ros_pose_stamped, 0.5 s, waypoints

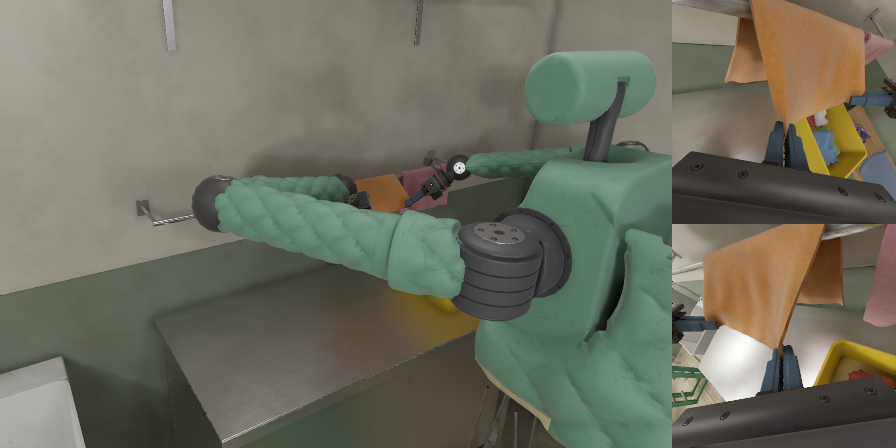R 811 -370 326, 52 56 -65, 47 -82 -33, 3. L 838 -159 325, 36 -68 -64, -67 -67 33, 4. Base. Camera -270 881 948, 70 -60 -40, -64 -77 3
right_pose: {position: {x: 0.8114, y: -0.3695, z: 0.3256}, orientation: {x: -0.891, y: -0.171, z: -0.339, w: 0.249}}
right_gripper: {position: 0.0026}
left_pose: {position: {x: 0.8375, y: -0.1592, z: 0.3246}, orientation: {x: 0.860, y: -0.284, z: 0.307, w: 0.293}}
left_gripper: {position: 0.0041}
base: {forward: 0.0000, left: 0.0000, turn_left: 0.000}

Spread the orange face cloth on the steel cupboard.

right_pose: {position: {x: 0.7451, y: -0.3523, z: 0.3776}, orientation: {x: -0.919, y: -0.135, z: -0.238, w: 0.282}}
right_gripper: {position: 0.0000}
left_pose: {position: {x: 0.7701, y: -0.1439, z: 0.3774}, orientation: {x: 0.893, y: -0.255, z: 0.200, w: 0.312}}
left_gripper: {position: 0.0001}
base: {forward: 0.0000, left: 0.0001, turn_left: 0.000}
